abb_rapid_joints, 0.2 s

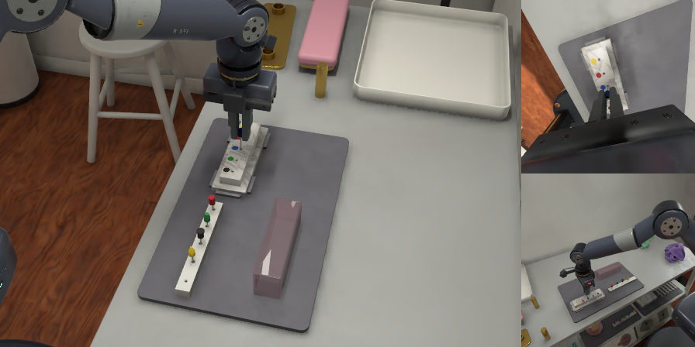R joints -52 59 54 0 68 139, 425 470 80, -1 0 -100, 100 4 -1, 9. Torso joints 454. Camera 691 -339 833, -19 68 -71, 96 27 0
MoveAbsJ [-52.0,59.1,53.7,0.5,67.6,139.4], vmax, fine, tool0;
g_MoveTo 8.6;
Set_torso [453.8];

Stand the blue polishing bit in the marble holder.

MoveAbsJ [-51.9,59.5,53.9,0.5,66.9,139.3], vmax, fine, tool0;
g_MoveTo 6.0;
